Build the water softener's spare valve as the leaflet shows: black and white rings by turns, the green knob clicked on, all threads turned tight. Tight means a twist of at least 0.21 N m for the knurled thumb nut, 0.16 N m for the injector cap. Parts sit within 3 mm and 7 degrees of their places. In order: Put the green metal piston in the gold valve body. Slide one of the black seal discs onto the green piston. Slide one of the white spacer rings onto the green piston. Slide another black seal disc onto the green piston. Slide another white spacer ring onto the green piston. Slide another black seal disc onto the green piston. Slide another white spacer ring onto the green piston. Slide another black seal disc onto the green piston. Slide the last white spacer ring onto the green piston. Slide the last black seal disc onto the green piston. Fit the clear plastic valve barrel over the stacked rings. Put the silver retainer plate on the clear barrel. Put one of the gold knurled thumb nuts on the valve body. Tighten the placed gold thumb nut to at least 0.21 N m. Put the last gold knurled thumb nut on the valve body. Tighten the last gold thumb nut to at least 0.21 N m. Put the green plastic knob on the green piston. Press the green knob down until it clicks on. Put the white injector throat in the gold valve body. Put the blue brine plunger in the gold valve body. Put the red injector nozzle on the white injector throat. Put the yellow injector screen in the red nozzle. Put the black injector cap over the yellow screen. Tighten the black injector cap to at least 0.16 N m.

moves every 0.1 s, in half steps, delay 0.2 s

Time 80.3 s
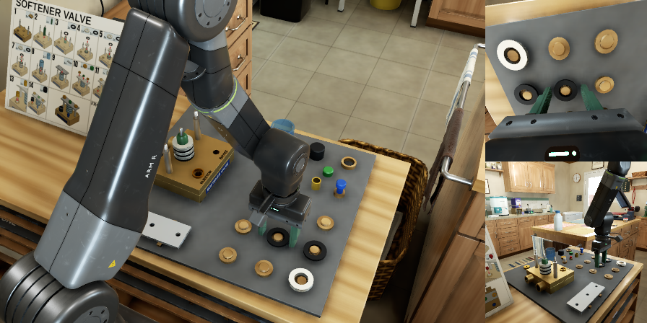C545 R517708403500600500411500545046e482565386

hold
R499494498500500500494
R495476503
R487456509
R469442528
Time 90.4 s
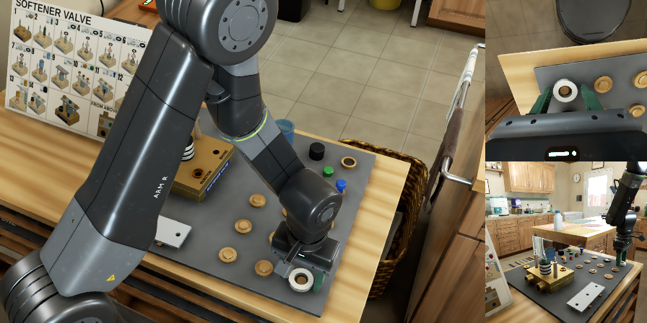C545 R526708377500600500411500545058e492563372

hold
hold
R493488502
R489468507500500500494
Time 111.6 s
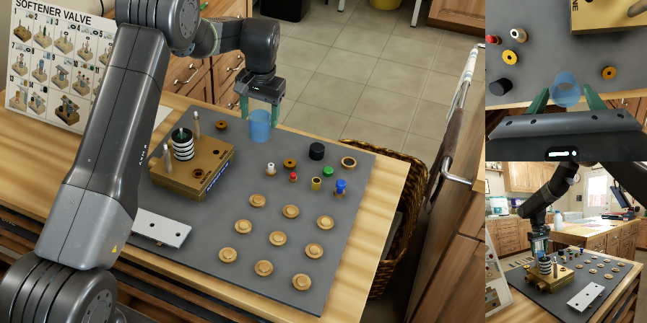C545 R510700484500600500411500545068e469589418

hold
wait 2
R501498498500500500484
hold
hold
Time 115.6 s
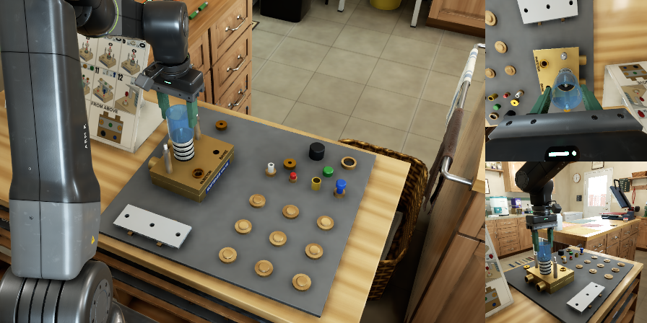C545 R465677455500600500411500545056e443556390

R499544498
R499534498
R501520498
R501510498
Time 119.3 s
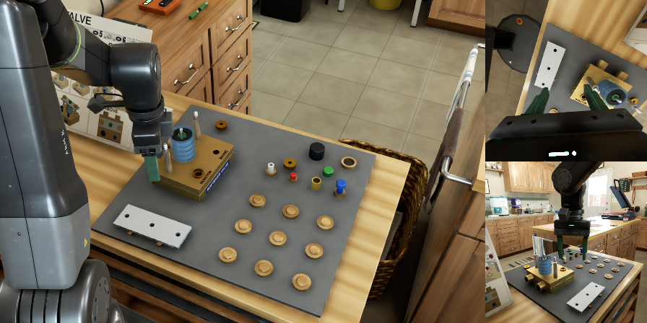C545 R455679421500600500504500600069e438546369

R489546461500536500500
R488554463500534500500
R491564466500532500500
R494562473500524500500
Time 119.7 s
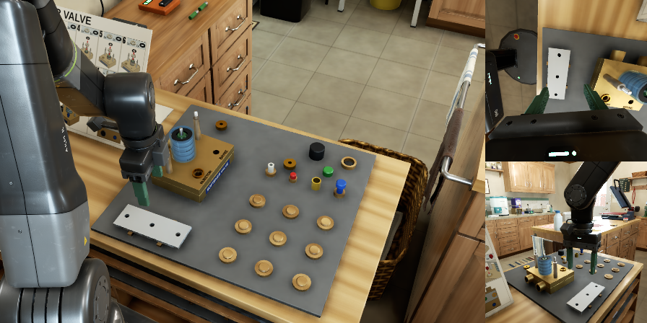C545 R452690414500600500530500595069e437548374

R494552484500514500500
R497538491500508500500
R499524496
R501514496
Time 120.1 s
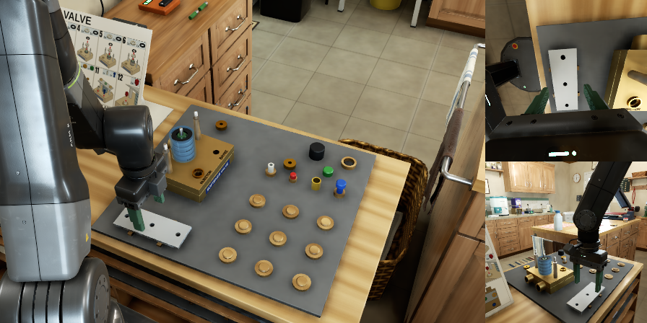C545 R451700411500600500540500592069e436554386

R501508498
R501504498
hold
R501500498
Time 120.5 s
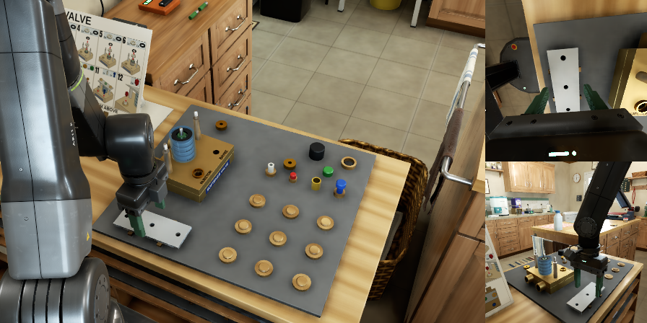C545 R451703410500600500540500592069e436555389

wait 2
R501510498
R503518497
R503518497
R501512498
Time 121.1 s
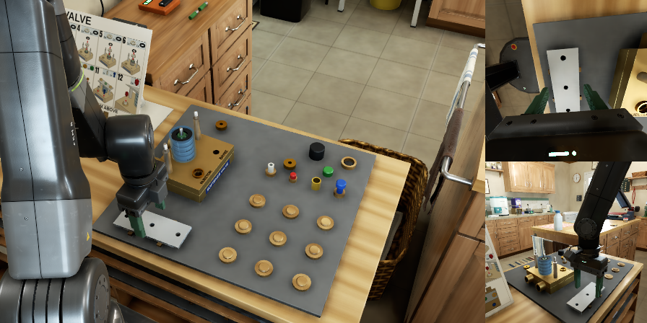C545 R451704410500600500540500592069e436557391

R499508498
R501504498
hold
R500500500
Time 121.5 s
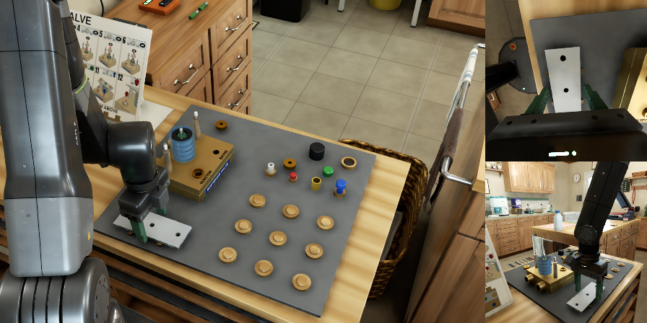C545 R451707410500600500540500592069e436559394

hold
hold
R501498498500500500479
hold
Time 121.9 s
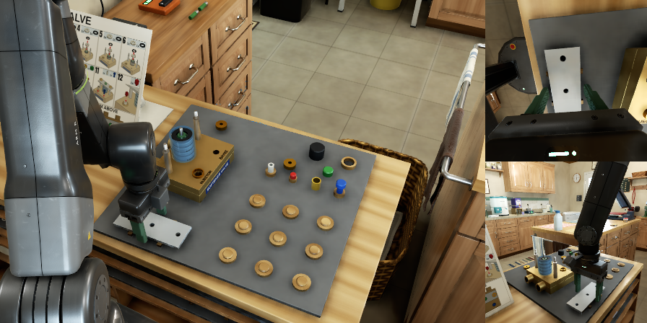C545 R452707410500600500540500592069e436559394

hold
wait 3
R501496498
R500478500
R501456502500496500500
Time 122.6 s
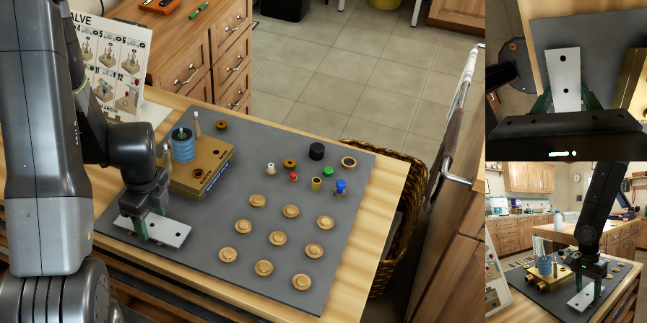C545 R452707410500600500540500592058e436559394

R505432512502486501500
R510414524500476500500
R511416533500468500500
R510430536500464500500
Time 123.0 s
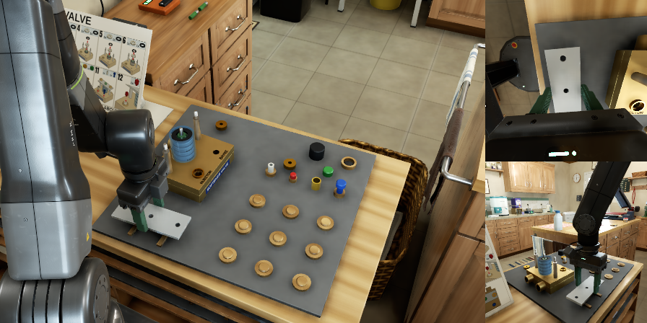C545 R453693413500600500531500595058e437550379

R511442539500464500500
R512450537500464500500
R512456537500464500500
R512458537500464500500
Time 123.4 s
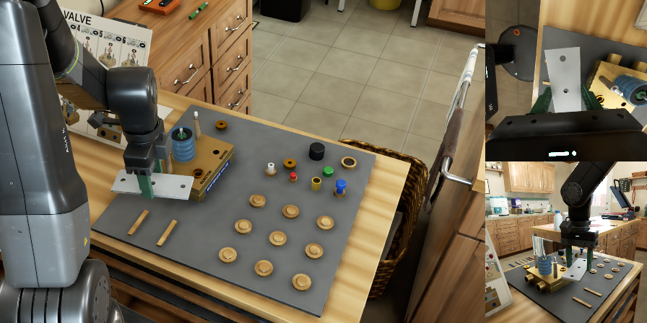C545 R455680421500600500503500600058e438546370

R512462537500464500500
R512466537500466500500
R510470536500466500500
R510472536500464500500
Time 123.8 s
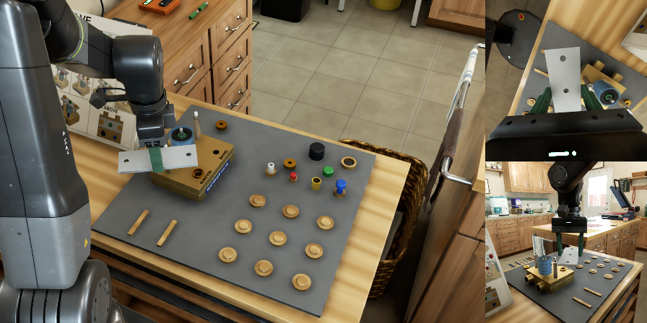C545 R457672429500600500479500598058e439546369

R512476537502464501500
R512478537502464501500
R512482537500464500500
R512484537500464500500
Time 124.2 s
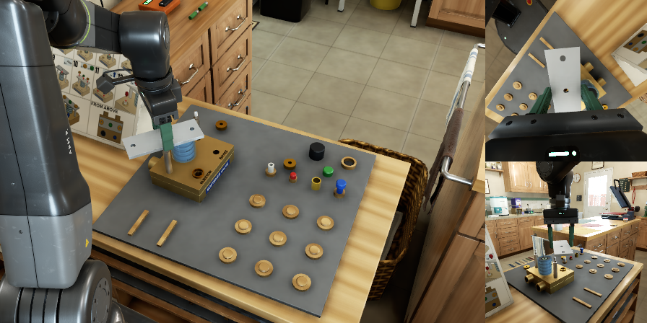C545 R460666439500600500450500587058e440547371

R511488534500464500500
R511492534501466498500
R511500533501468498500
R510506530502470501500
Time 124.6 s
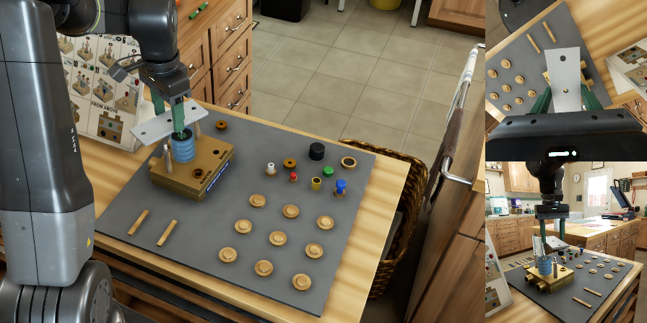C545 R463664446500600500430500572058e441549377

R508514528502474501500
R507520525500476500500
R505530518500480500500
R505534510500486500500
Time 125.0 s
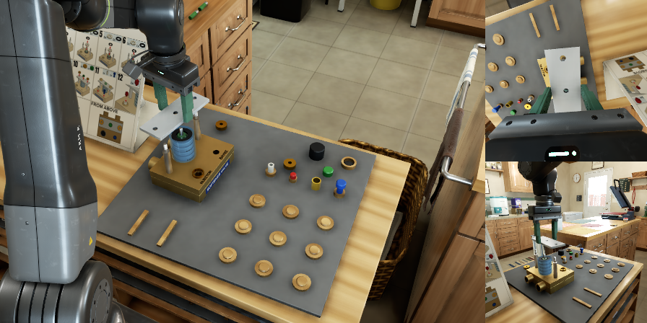C545 R465667453500600500416500555058e442553383

R503528503
R500518500
R499508498
R499502498
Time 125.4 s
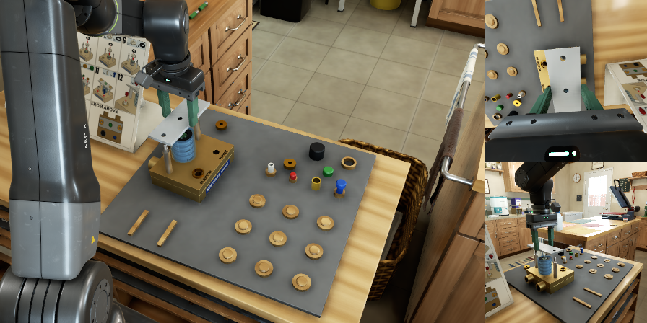C545 R466674456500600500412500547058e443555388

R501500498
R501500498500498500500
hold
hold
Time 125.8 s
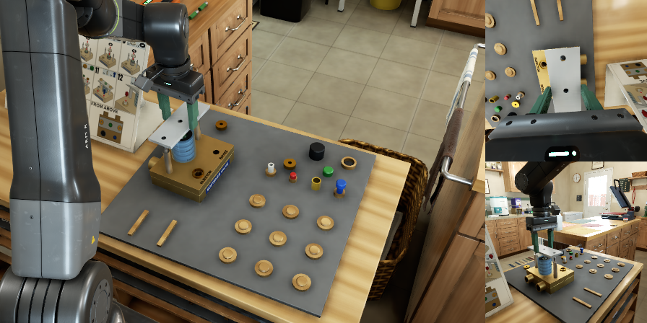C545 R466675456500600500412500547058e443556389

R501508498
R501516498
R501520498
R499518498
